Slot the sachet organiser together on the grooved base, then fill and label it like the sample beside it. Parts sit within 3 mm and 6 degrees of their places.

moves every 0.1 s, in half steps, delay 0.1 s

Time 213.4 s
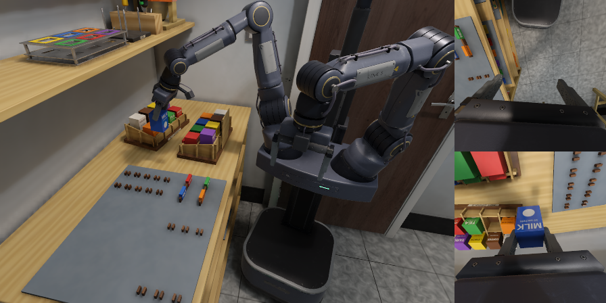C535 R432618478464593511472500404049e522529487 L547602376500600500590500456110e618533406

R454526604501508502500
R465526607501508502500
R480522609500506500500
R494516607500506500500
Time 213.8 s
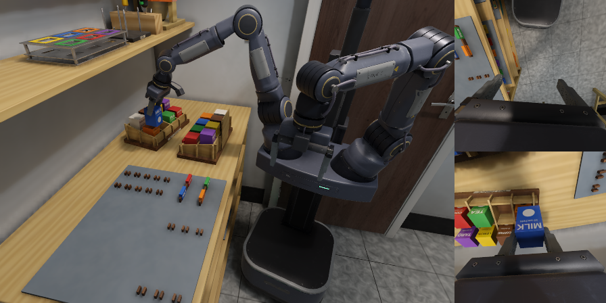C535 R424623497464593512467500406049e513533481 L547602376500600500590500456110e618533406

R510514589501506502500
R516518566
R513526538
R507530517
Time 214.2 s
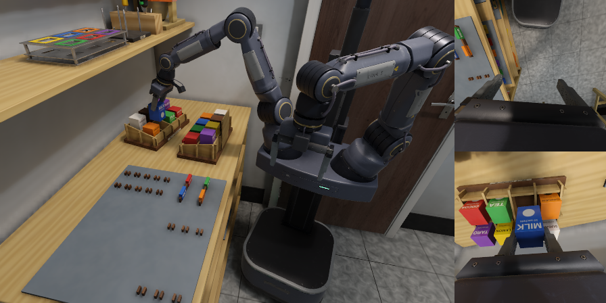C535 R425628515464592513464500407049e510535483 L547602376500600500590500456110e618533406

R505522503
R504508501500502500500
hold
R502496499500500500500
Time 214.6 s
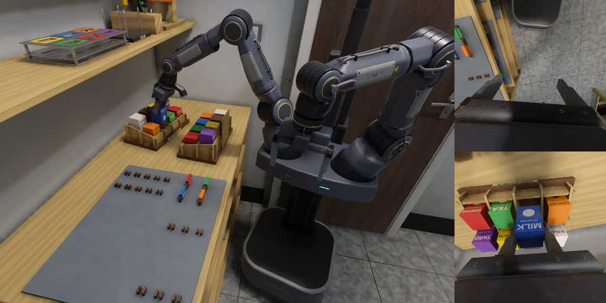C535 R425631515464592514464500407049e508536482 L547602376500600500590500456110e618533406

hold
hold
R504514499
R504534499
R502550501
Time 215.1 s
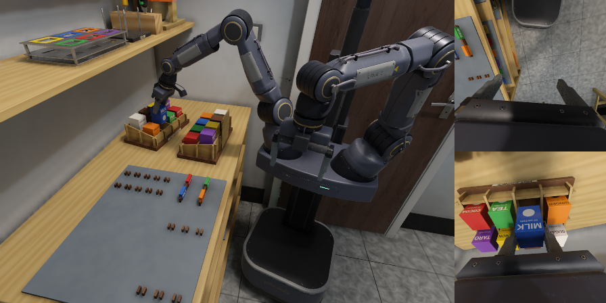C535 R425633514464592514464500407049e507537482 L547602376500600500590500456110e618533406

R502552501
R502546501
R502536501
R504524501
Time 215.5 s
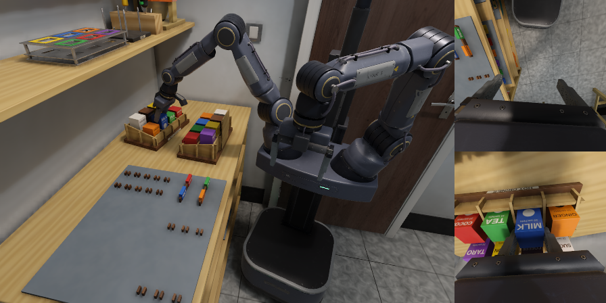C535 R425643515464592514464500407049e501540481 L547602376500600500590500456110e618533406

R504518499
R502508501
R502502501
hold
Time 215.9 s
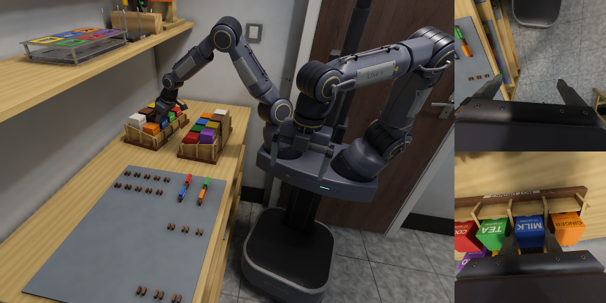C535 R425647515465592514464500407049e500541481 L547602376500600500590500456110e618533406

hold
R502498499500500500510
R502498499500500500507
hold
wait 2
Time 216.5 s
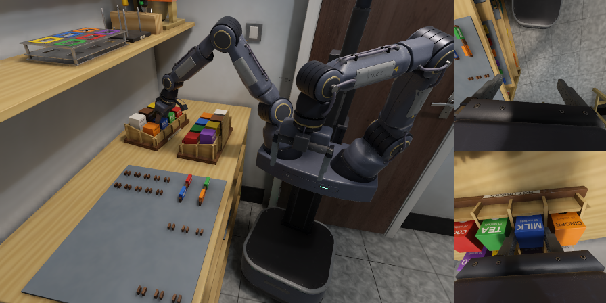C535 R425647514465592514464500407056e500541481 L547602376500600500590500456110e618533406

hold
R502484501
R502462501
R503444495500498500500
R503442482
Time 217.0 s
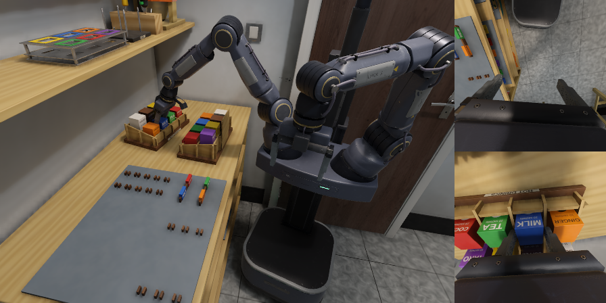C535 R425642514465592514464500407056e503539481 L547602376500600500590500456110e618533406

R505452459499498496496
R508468429496496493500
R516480408495496491500
R525484396497494488500
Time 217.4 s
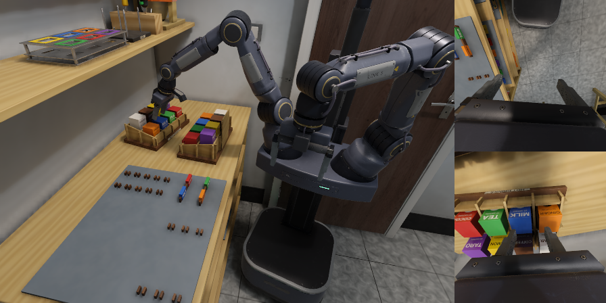C535 R426634504467594511466500406056e509535479 L547602376500600500590500456110e618533406

R536486397496494486500
R544484397494494487500
R554484400495494489500
R558484403497494488500
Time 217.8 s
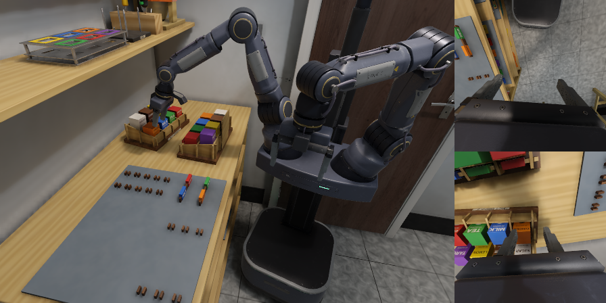C535 R434631482475597508470500405052e516532478 L547602376500600500590500456110e618533406

R562488408496494486500
R564492410496494486500
R567506413495494489500e516494491
R568526415495494489500e508498475
